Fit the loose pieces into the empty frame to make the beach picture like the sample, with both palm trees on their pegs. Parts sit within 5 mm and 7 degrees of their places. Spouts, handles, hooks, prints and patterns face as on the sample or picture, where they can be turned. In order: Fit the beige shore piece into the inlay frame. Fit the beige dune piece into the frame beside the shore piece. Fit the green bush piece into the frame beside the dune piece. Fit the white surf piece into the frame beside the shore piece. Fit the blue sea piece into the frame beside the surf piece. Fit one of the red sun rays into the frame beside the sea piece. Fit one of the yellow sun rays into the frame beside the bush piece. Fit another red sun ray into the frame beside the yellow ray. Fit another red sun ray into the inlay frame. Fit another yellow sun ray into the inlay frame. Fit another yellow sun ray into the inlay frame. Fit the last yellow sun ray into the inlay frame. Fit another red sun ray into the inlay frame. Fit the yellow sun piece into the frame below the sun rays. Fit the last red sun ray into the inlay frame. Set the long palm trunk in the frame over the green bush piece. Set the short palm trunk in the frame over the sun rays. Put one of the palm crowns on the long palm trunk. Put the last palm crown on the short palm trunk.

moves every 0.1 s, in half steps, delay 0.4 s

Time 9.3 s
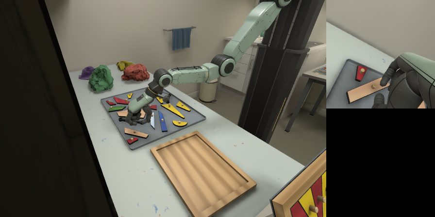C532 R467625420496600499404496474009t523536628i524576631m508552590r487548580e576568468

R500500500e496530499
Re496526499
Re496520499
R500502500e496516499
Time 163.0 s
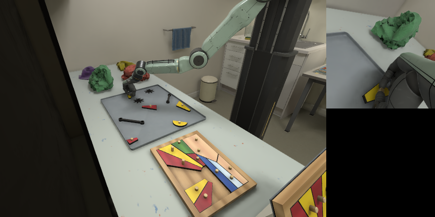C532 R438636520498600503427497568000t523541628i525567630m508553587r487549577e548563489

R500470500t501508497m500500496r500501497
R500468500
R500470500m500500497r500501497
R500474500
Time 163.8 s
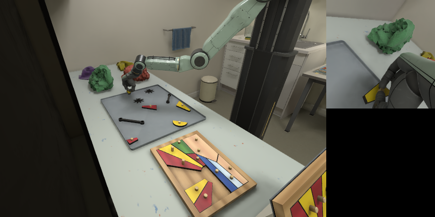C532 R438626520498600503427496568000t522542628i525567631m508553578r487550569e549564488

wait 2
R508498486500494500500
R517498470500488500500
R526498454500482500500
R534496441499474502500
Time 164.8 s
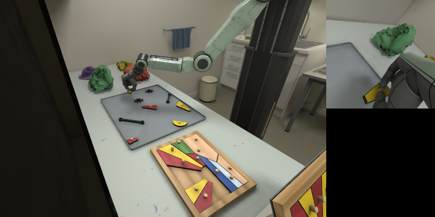C532 R441624514498600503421496562000t522542628i525567631m508554575r487551568e555568486

R560498395500454500500
R560498395498452499500
R561498393498452499500
R561498393498452499500
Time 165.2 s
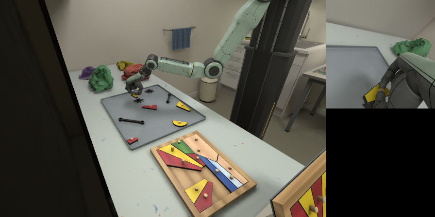C532 R452623495496600502407495536000t522542628i525567631m508554575r487551568e570576482

R561498393498452499500
R561498393497452501500
R561498393496452500500
R560500395496452498500
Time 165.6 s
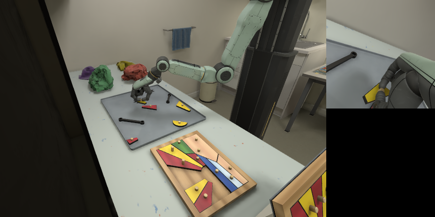C532 R465622471495600501400495501000t522542628i525567631m508554575r487551568e583581478

R559500392498452499500
R559500392498452499500
R561500393498452499500
R560500395496452498500
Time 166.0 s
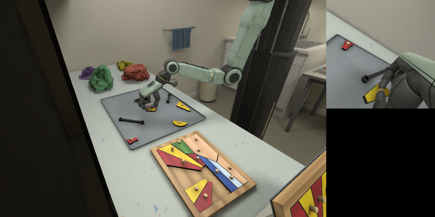C532 R479622447493600499407494465000t522542628i525567631m508554575r487551568e593584476

R559500392496452498500
R559500392498452499500
R559502392498452499500
R559502392496452498500
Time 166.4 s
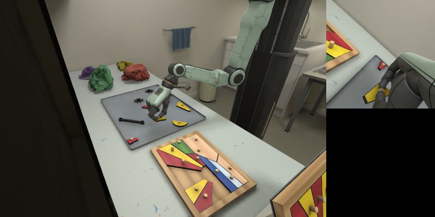C532 R493621424494600497426494433000t522542628i525567631m508554575r487551568e595584474

R559502392496452498500
R559502392499452497500
R559502392499452497500
R559502392498454499500
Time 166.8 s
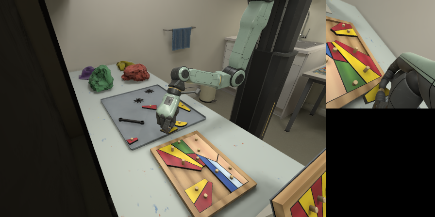C532 R506622400495600495455493411000t522542628i525567631m508554575r487551568e593583470

R559502392498454499500
R559502392498452499500
R555502395498454499500
R551502405499458497500
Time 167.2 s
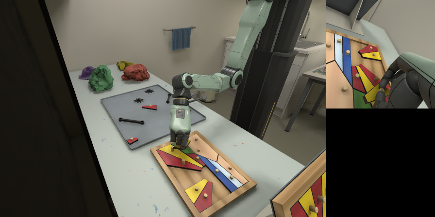C532 R519622376498600493490493401000t522542628i525567631m508554575r487551568e587581461

R546502417499464497500
R538502431498470499500
R528504449498478499500
R519508465498486499500
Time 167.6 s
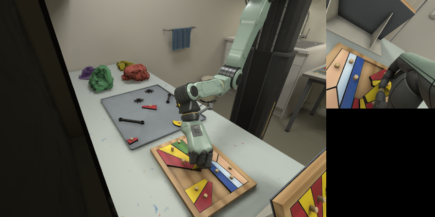C532 R532623353500600493525493403000t522542628i525567631m508554575r487551568e579574446

R511514479498490499500
R505518489
R502518494
R501520498500500500500
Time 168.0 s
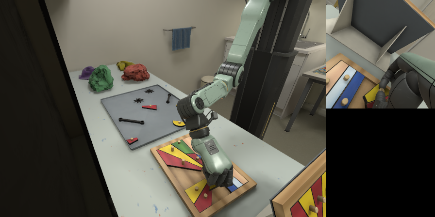C532 R541624337503600494547493412000t522542628i525567631m508554575r487551568e574566433

R500514500
R500508500
hold
hold
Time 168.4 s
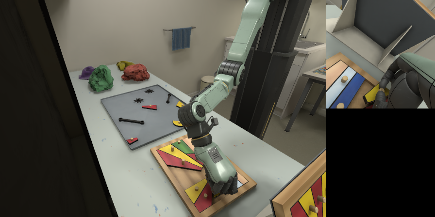C532 R543628334503600493551493414000t522542628i525567631m508554575r487551568e573564429

hold
R500502500
R500506500
R500508500
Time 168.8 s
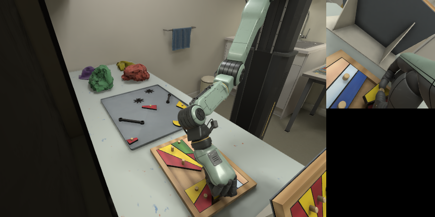C532 R543630334503600493551493414000t522542628i525567631m508554575r487551568e573563429

R498508499
R498508499
R500508500
R501508498
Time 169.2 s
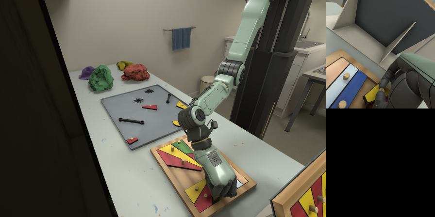C532 R543631334503600493551493414000t522542628i525567631m508554575r487551568e573563429

R496504494
R494502493
R495504496
R497504497
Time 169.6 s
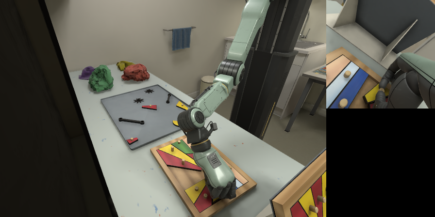C532 R543633334503600493551493414000t522542628i525567631m508554575r487551568e572563428

hold
hold
R500496500t501506498i501493496r500501499
Rt501502500i501498499r500501500
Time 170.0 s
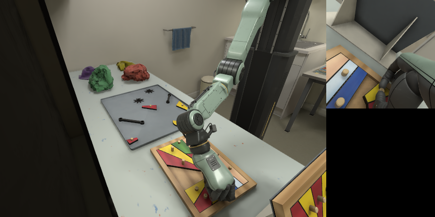C532 R542634333503600493551493414000t522542628i525567631m508554575r487551568e571561427

R500498500t500499500i500501500r500499500
Rr500499501
Ri500501500
Rt500499500
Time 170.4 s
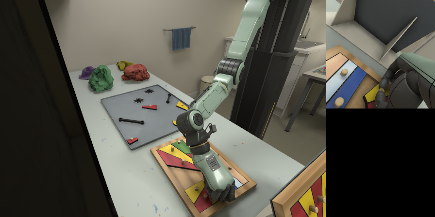C532 R542633332503600493551492414000t522542628i525567631m508554575r487551568e571561427

R500498500t500497500i499503500
R500490500t500492501i498509499m500499504r500499503
R500482500t500494500i499508499m500498508r500499506
R500476500t500498500i499505500m500498509r500498508
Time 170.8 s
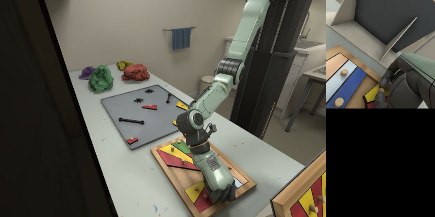C532 R542633332503600493551493414002t522540628i525569631m508554575r487551568e571561427

R500472504t500502499m500499508r500499507
R500474520500504500500t500502500i500499500m500501506r500499505
R496480540500508500500i500499500
R492486564500510500500m500501502
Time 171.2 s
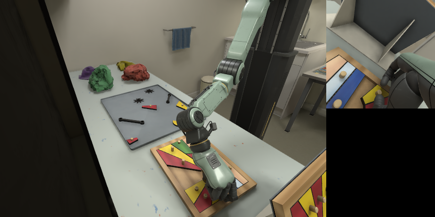C532 R542631332503600493551493414012t522534629i523577630m508552581r487550573e571561427

R491490583503512499500m500500501r500500501
R492494596503514499500
R491496603503516499500
R490498605503518499500
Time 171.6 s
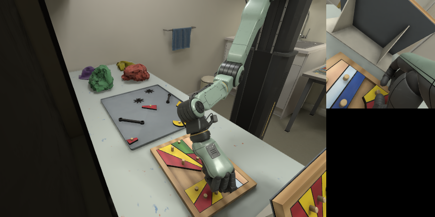C532 R541625338502600493548492412010t522536629i523577631m508553588r487548579e574566432

R489498604503518499500
R490500606504516500500
R490500606504516500500
R489500604502518501500
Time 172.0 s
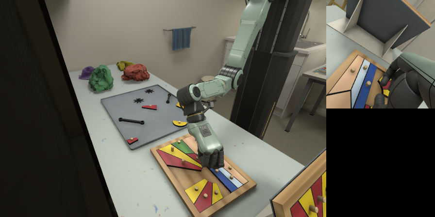C532 R539623360502600493537493407010t522536629i523577631m508552589r487548580e581576449

R488500604502518501500
R490500606504516500500
R490502606504516500500
R490502605504516500500
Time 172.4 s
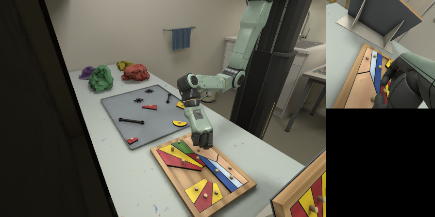C532 R537623383501600494524494403010t522536629i523577631m508552589r487548580e591582464

R490502605504516500500
R488504606503516499500
R488504604503518499500
R488504606504518500500
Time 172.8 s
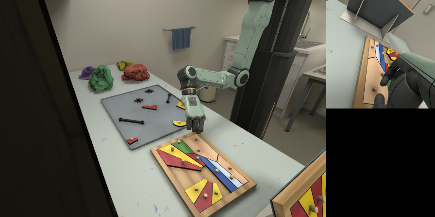C532 R535623407500600495511495401010t522536629i523577631m508552589r487548580e601585474

R490506606503516499500
R488506606503516499500
R488506604503518499500
R488506606504518500500
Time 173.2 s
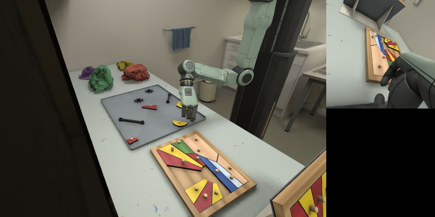C532 R532623430500600495498495400010t522536629i523577631m508552589r487548580e609585479

R488508606504516500500
R489510597503514499500
R492510586502514501500
R493510569502512501500
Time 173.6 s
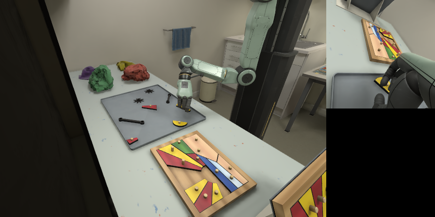C532 R530624453500600495484495401010t522536629i523577631m508552589r487548580e613585479

R494512550503508499500
R496512531
R497510516503502499500
hold
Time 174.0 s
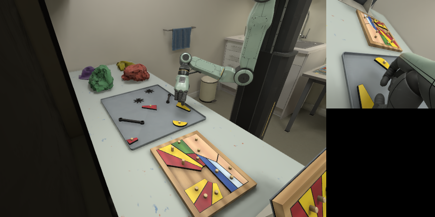C532 R528626474499600495473495404010t522536629i523577631m508552589r487548580e612585479

R499500502
hold
hold
R499510502
